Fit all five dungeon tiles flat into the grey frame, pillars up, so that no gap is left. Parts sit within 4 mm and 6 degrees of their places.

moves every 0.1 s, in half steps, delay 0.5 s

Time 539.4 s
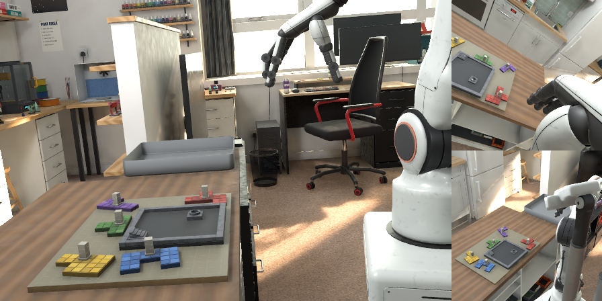C512 R546519542500600500403500525136t521485675i530648677m506649678r482650673l460647646e597460438

hold
Ri499500500m500497500
Ri497500500m500473498r500485502l500497502
Ri494500500m501438479r501441491l502469509
Ri493500499m502425446r502417458l509424494
Rm503448440r503434425l510416453
Rm502480460r502472437l506450436
Rl501488454
Rm500499492r501500493l500502481
Ri500501500m500500494r500500497
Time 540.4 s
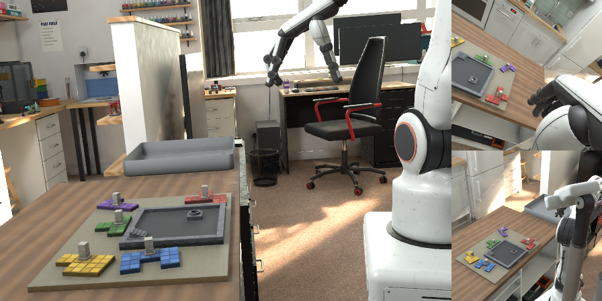C512 R546519542500600500403500525116t521484675i525648677m506597664r483603669l462623654e597460438

R496500499t500506501i500496500l501501496
R487502499t500511501i500490500
R471504500t500514501i500488500
R456508498500502500500t500513500i500489500
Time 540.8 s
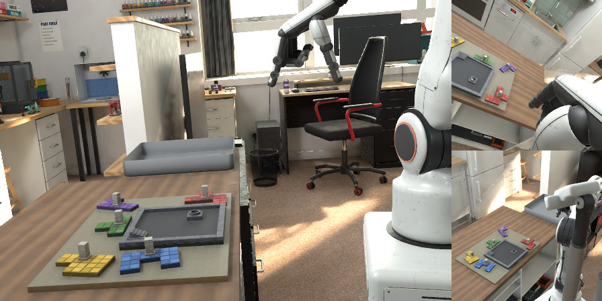C512 R546519542500600500403500525097t521484675i522643678m509562611r485557596l469554590e597460438

R435514498t500512500i500488500
R418520496500504500500t500512500i500489500
R403526496t500512500i500489500
R395530495503504503500t500511500i500488494
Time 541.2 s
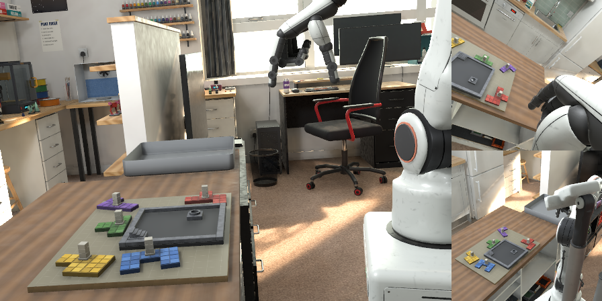C512 R544520542500600500403500525083t522493676i522635678m509562606r486557593l470555585e597460438

R389536496503504503500t500509498i500488488
R391538496501504504500t500509493i501489480
R391540496501504504500t501510484i502490485
R390540494503504503500t500507486i501496492
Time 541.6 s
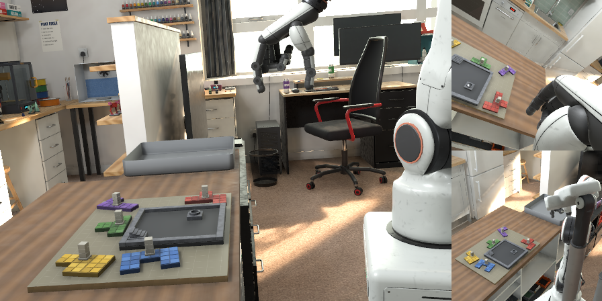C512 R532523541501600499404501526062t522508677i522621678m509562606r486557593l470555585e600459442

R393542495504506505500t500503491i501497498
R396544494t501505493i500497500
R399544495501504504500
R401544497501504504500t501504496
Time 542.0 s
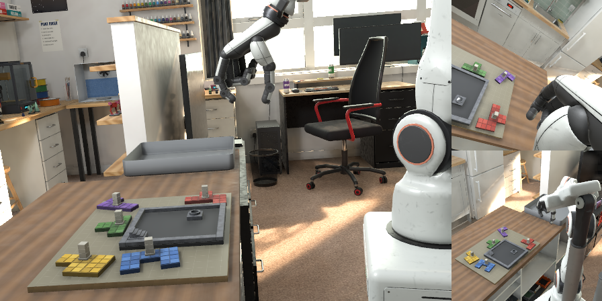C512 R508530541502600499404502529039t522522674i522604664m509562606r486557593l470555585e599457452

R403546496501504504500t500503499
R405546496501504504500
R407548495501504504500t500502500
R410550496501504504500t501502500
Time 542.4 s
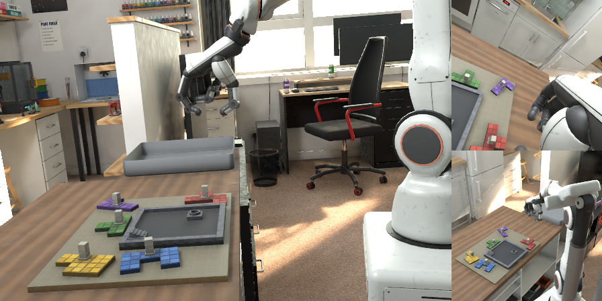C512 R482540539501600500405502532026t523532657i524597656m509562606r486557593l470555585e587457466

R412550496
R418550496501504504500
R422550497
R427550498
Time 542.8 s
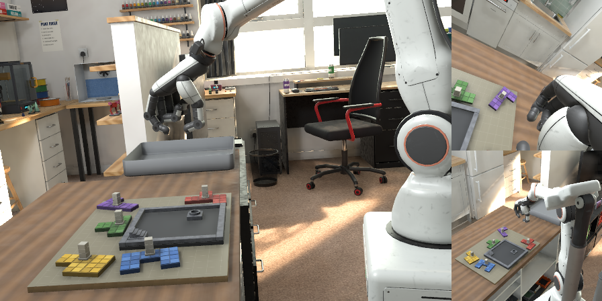C512 R461550539502600499406502535022t523535655i524596657m509562606r486557593l470555585e572460475

R431550497503502503500
R443544497503504503500
R456538498
R471530500501502504500
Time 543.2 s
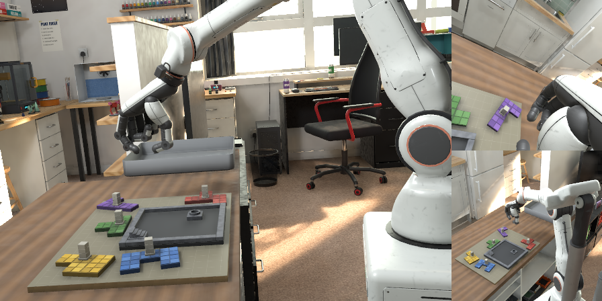C512 R442562538502600499407502537021t524537655i524596657m509562606r486557593l470555585e557467482

R482522501
R490512501
R498506499
hold
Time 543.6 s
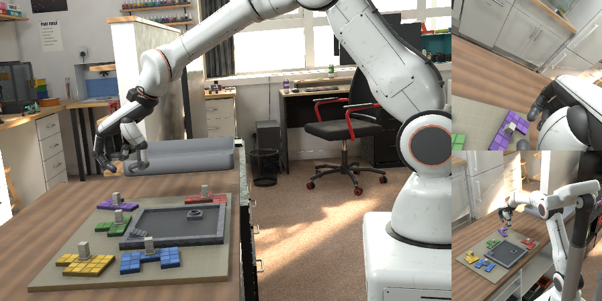C512 R428572537501600500408501539021t524537655i524596657m509562606r486557593l470555585e546474485

hold
hold
hold
hold
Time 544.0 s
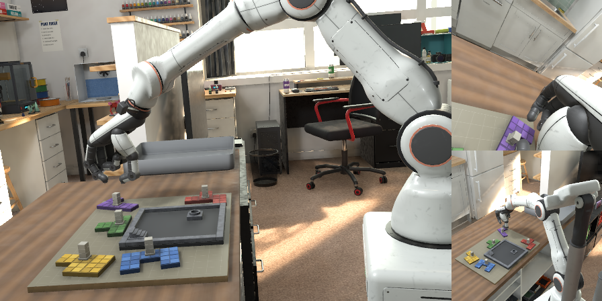C512 R424576537500600500408500539021t524537655i524596657m509562606r486557593l470555585e543476486

R502496501
hold
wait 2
R502506499t500503500i500496500
R502514499t500504500i501495500
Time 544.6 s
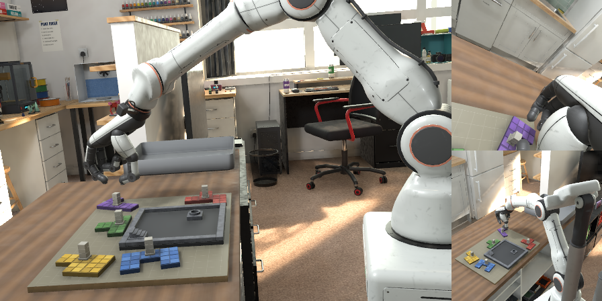C512 R424576537500600500408500539021t524537655i524596657m509562606r486557593l470555585e543476486

R502526499500502500500t500504500i501495500
R502532499t500503500i501495500
R502536499i500495500
R502534499t500502500i500495500
R502526499t500503500i500494500
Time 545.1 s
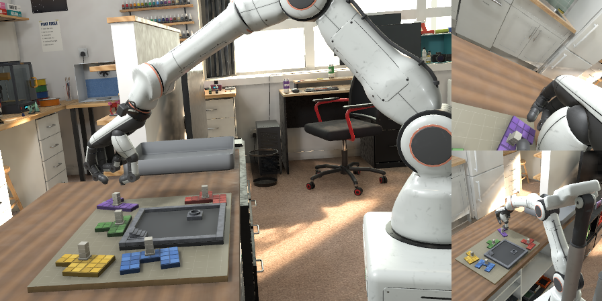C512 R424577537500600500408500539018t524538655i524594657m509562606r486557593l470555585e543476486

R502514499t500503500i501494500
R502506499t500504500i501494500
Rt500504500i501494500
Rt500504499i500494499
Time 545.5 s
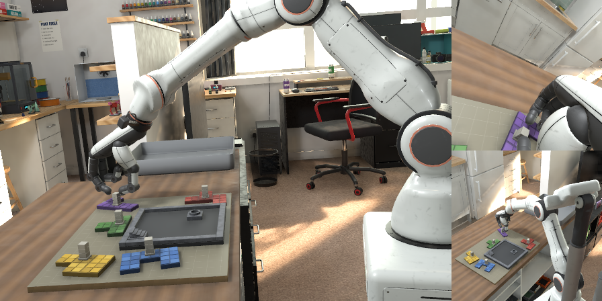C512 R424585537500600500408500540011t524542655i525588657m509562606r486557593l470555585e541478487

Rt500500499i500498499
Rt501505497i501494496m500500498r500501498l500500498
Rt501511495i502489494m500499495r500500496l501500496
Rt502515493i503486492r500500496l501501496
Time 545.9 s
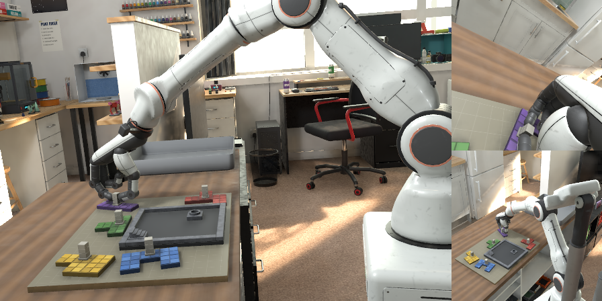C512 R424588537500600500408500540003t524547655i526581658m509562606r486557593l470555585e540479487

Rt502514494m500500495r500500496l501501496
Rt502515494i503486493m500500496r500501497l502499497
hold
Rr500500499l502498498
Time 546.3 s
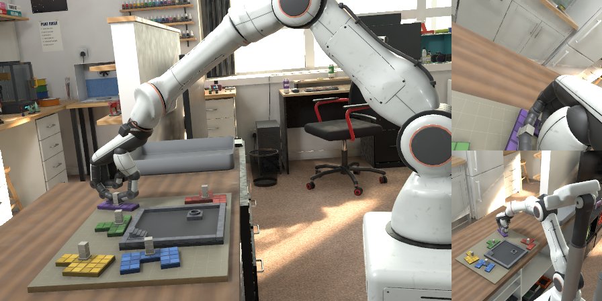C512 R424588537500600500408500540001t524548654i526579656m509561603r486557591l470555583e540479487

Ri500486492
hold
hold
hold
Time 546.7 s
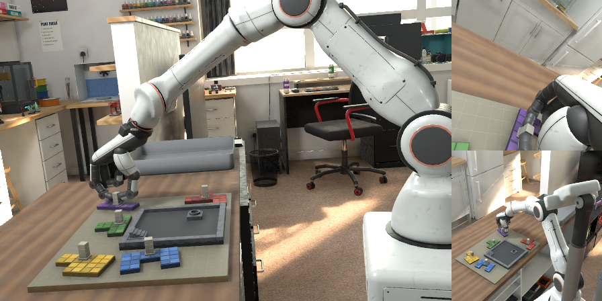C512 R424588537500600500408500540000t525548654i528578657m509561598r486557587l471556579e540479487

hold
hold
hold
R502488501
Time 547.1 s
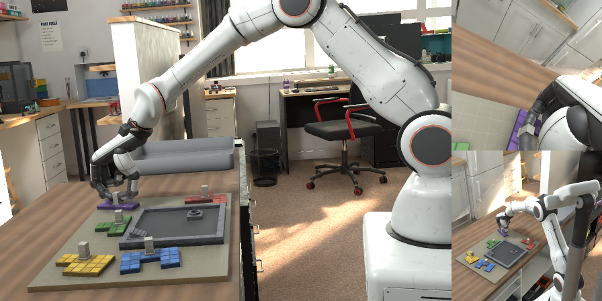C512 R424588537500600500408499540000t524548654i526579657m509561597r486557586l471554578e540479487

R504474501500504500500
R508452498500512500500
R514440492500520500500
R521444488500530500500
R527462486500536500500
R529478486502542499500
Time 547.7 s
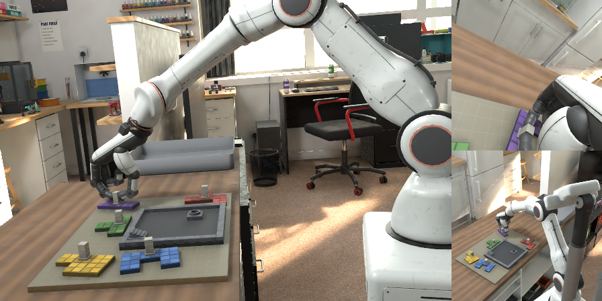C512 R424586537500600500409500541000t524548654i526579657m509561597r486557586l471554578e541478487

R531490485501546498500
R532496482501548498500
R536498481501554498500
R540498480501560498500
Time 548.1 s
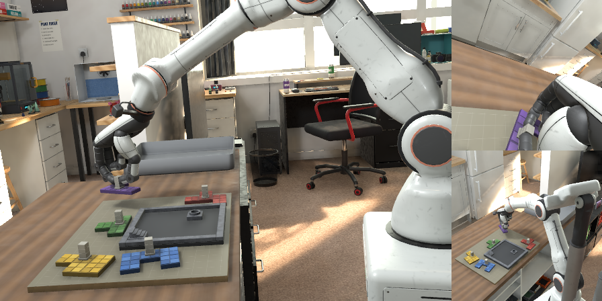C512 R428575535499600499419499559000t524548654i526579657m509561597r486557586l471554578e546473482

R540498480502560499500
R542498478501562498500
R542498480501562496500
R542500480501562496500
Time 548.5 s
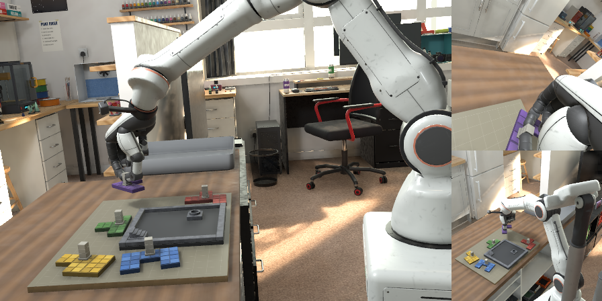C512 R434574532499600500442499581000t524548654i526579657m509561597r486557586l471554578e548471478

R542500478501562496500
R542498478501560498500
R542500480501562498500
R542500480499562496500
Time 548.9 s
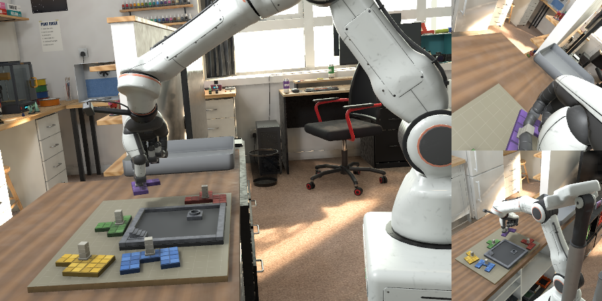C512 R443574528498600500484499599000t524548654i526579657m509561597r486557586l471554578e547470473

R542500480499562496500
R542500480499562496500
R542502480499562496500
R542500480499562496500
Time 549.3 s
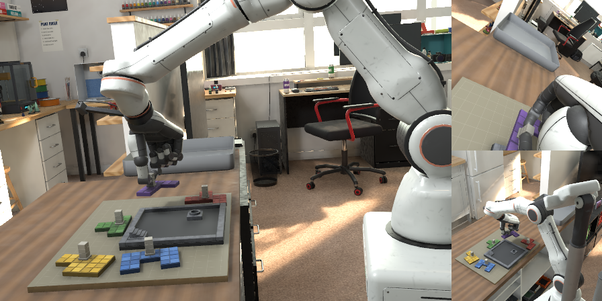C512 R453574524498600502536498593000t524548654i526579657m509561597r486557586l471554578e541474471

R544502479497562497500
R544502479498564499500
R542508480498562499500
R541512482498560499500
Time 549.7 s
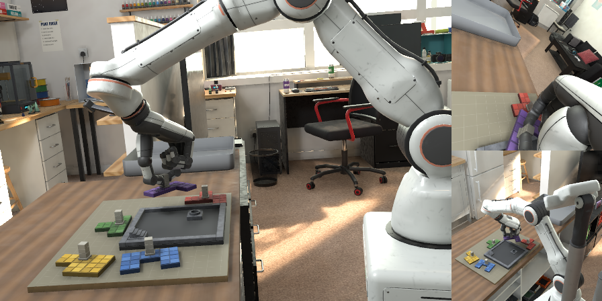C512 R460574520500600502570498571000t524548654i526579657m509561597r486557586l471554578e537477472

R537518483497552497500
R530520487497542497500
R520520490498528499500
R513516494498516501500
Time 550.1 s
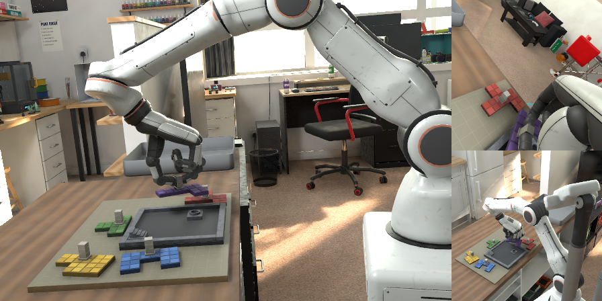C512 R469575515501600502595498532000t524548654i526579657m509561597r486557586l471554578e534480475

R508510498
R504504499
R502502499500500500500
R502500499
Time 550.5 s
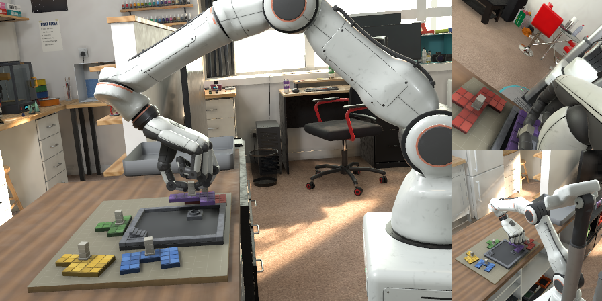C512 R476579512503600500600497497000t524548654i526579657m509561597r486557586l471554578e534481479

hold
hold
R502500501499500498500
R501504502501498496500
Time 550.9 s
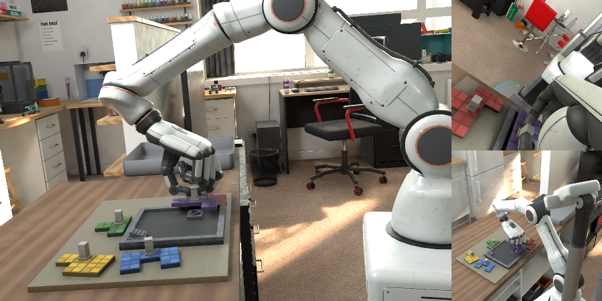C512 R477581512502600500600498492000t524548654i526579657m509561597r486557586l471554578e534482480

R501506502501496496500
R502506501
R502506501
R502506499
R502508499
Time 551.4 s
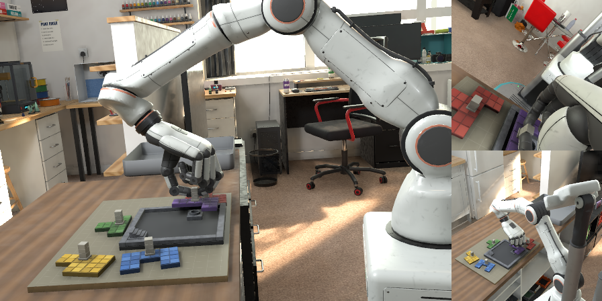C512 R477582512504600500600496493000t524548654i526579657m509561597r486557586l471554578e533483480

R502508499
R502508501
R502506501
R502504501
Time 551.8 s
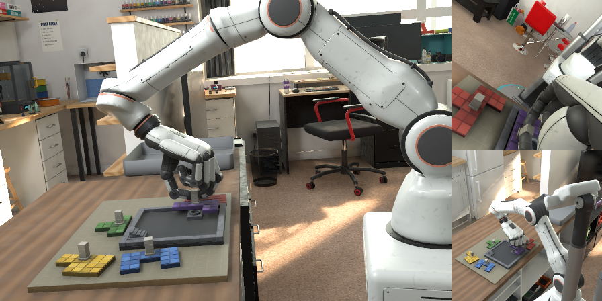C512 R477583512505600500600495494000t524548654i526579657m509561597r486557586l471554578e532484480

R502502499
R502502499
hold
hold
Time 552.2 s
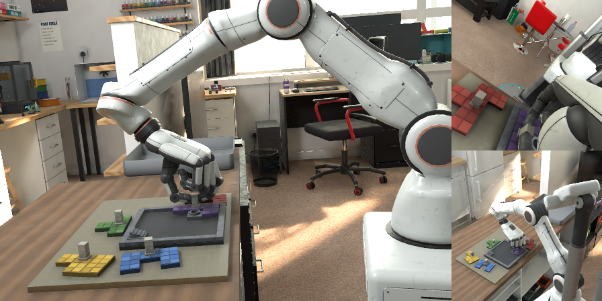C512 R477585512505600501600495494000t524548654i526579657m509561597r486557586l471554578e532484480

hold
R502500499t501507497i501492496l499500500
Rt499500500i500499500l500500499
Rt500499500i500501500l501500500
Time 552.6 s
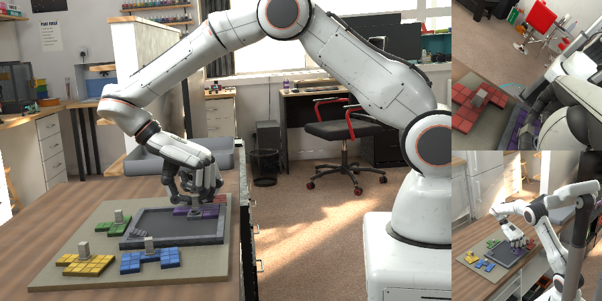C512 R477586512505600500600495494000t524548654i526579657m509561597r486557586l471554578e531484480

Rt500499500i500502500l501500500
Rt501498500i500502500
R502496501t501497500i500503500
R502486501t500492500i498512499m500500503r500500503l500500502
R504474505t499488502i498515499l500501504
R505462519501498502500t499492501i498511499m500502505r500500503l500501504
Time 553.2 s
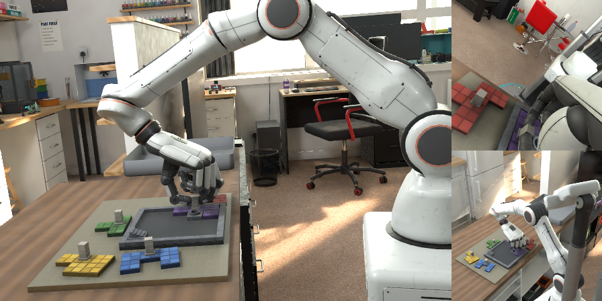C512 R477586512505600500600495494003t523547654i526580657m509561597r486557586l470554577e531484480

R507454540501496502500t500499500m500501505r500500503l500501504
R511466561499494502500r500500503
R514486579499494504500m500500502r500500503
R516500585499494504500l501500501
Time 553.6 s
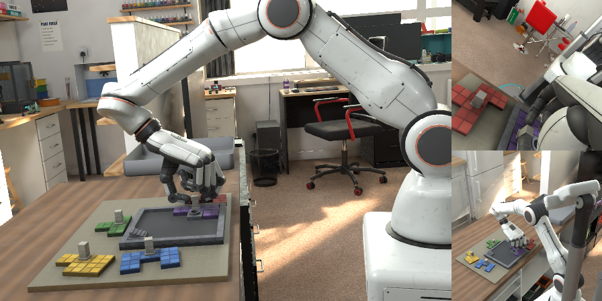C512 R477585512505600500600495494013t524541654i525589657m509561599r486557588l470554579e532484480

R515508575501494504500i500499500
R511510553503494503500m500500501
R507508531
R504504513
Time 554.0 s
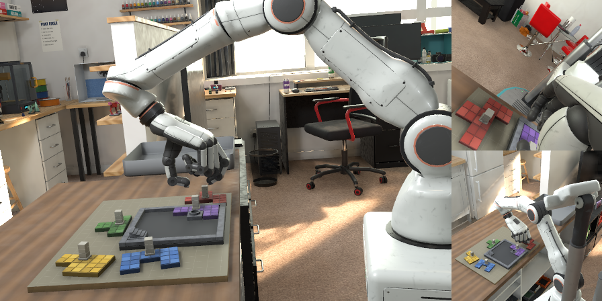C512 R479577525502600500600498498021t524537655i524597656m509562605r486557592l469555584e535482484

hold
R502498499500498500500
hold
hold
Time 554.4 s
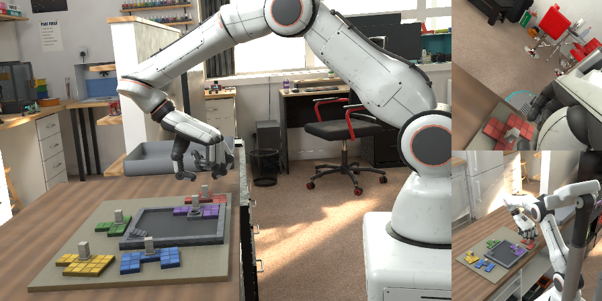C512 R481579537500600500600500502020t524537655i524596656m509562605r486557593l470555584e536483488

R502508499t500502500i500497500
R502520499t501505499i501495500
R502530499
R500534500t500503500i500495500
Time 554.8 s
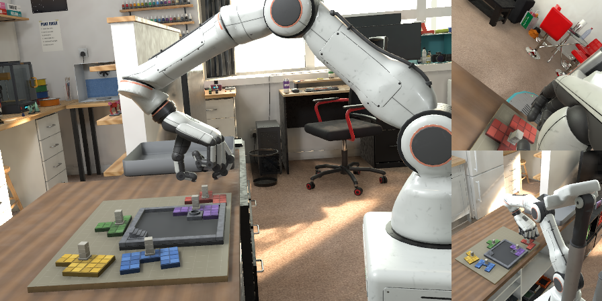C512 R481579538500600500600500503020t524537655i524596656m509562606r486557593l470555584e536483489

R502528499i500495500
R502518499t500501500i500495500
R502506499501500502500t500503500i500495500
Rt500504500i500495500
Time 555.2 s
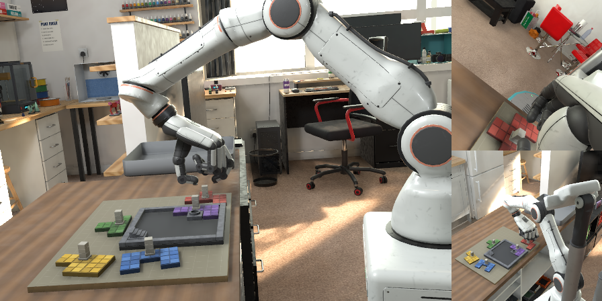C512 R481583538500600500600500503014t524541654i525592656m509562606r486557593l470555584e535485489

Rt500504500i501495500
Rt500504500i501495500
Rt500504500i501495500
Rt500499500i500499500
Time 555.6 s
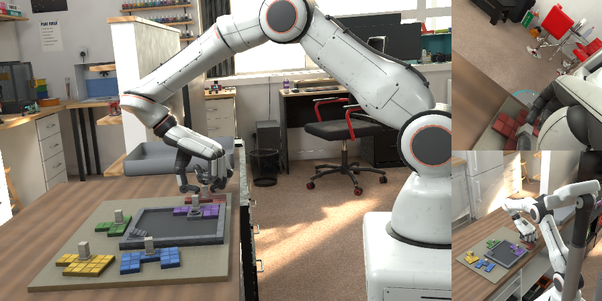C512 R481588538500600500600500503009t524543654i525586657m509562606r486557593l470555584e534486490

Rt501504498i501495497m500500498r500500499l500501499
Rt502510495i502490494m500499495r500500496l500501497
Rt502514493i502487492l501501496
Ri502488493m500500495r500500496l501501496
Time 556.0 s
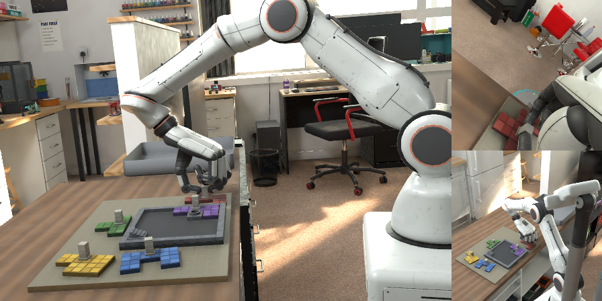C512 R481588538500600500600500503002t524548655i526581657m509562606r486557593l470555584e534486490

Rt501515494i502486493m500500496r500500496l502499497
Rl502498498
Rl501498498
hold
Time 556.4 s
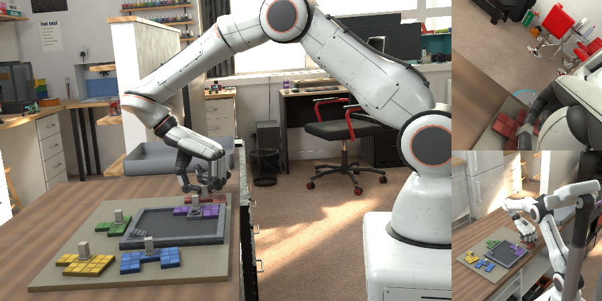C512 R481588538500600500600500503000t525549654i526579656m509561601r486557590l470556581e534486490

hold
hold
hold
hold
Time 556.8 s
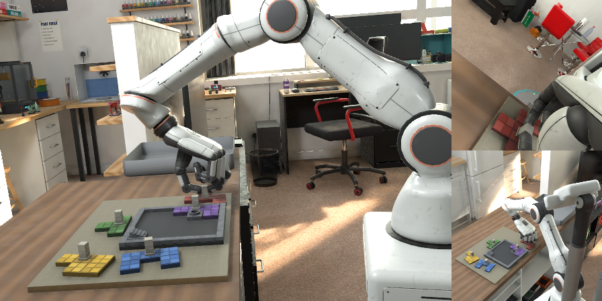C512 R481588538500600500600500503000t524549654i526579656m509561597r487556586l471554578e534486490

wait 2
R502486499
R501472498500496500500
R500452494500488500500
R499440488500478500500
R499440482500466500500
R497452476500454500500
R496474472502444499500
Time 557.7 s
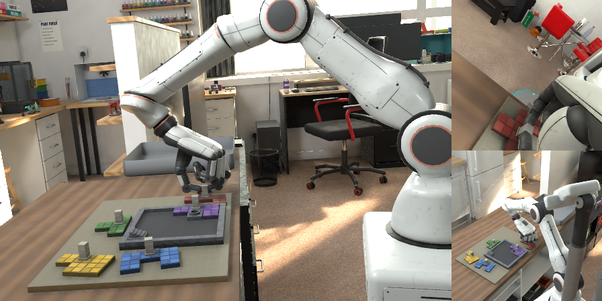C512 R481587538500600500600500503000t524549654i526580657m509561597r487557586l471554577e534485490

R496488470501438498500
R497496468501438498500
R498498469500440500500
R498498469500438500500
